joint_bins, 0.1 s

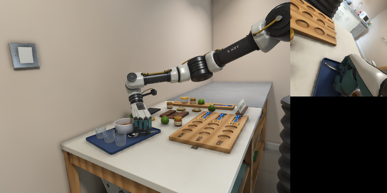R joints 12 65 61 100 -94 -107, 326 -584 7, 7 -1 -100, 17 99 0, 10, tips 17 29 106, 18 65 108, 6 43 74, -10 41 66, -22 39 59. Torso joints 334. Base. Camera 716 70 316, -52 -84 -18, -84 54 -7

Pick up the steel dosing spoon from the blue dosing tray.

132 127 123 125 125 125 27 128 128 128 128 128 128 128 128 128 128 128 128 128 128 128 128 128 128 128
